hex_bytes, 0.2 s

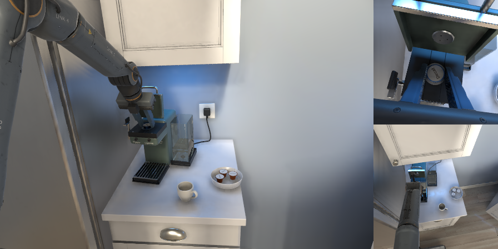R -179 364 935, 11 84 54, 98 1 -21, 36. Camera 602, -2 37 93, 100 5 0

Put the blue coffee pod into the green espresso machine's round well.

800800800800800800747
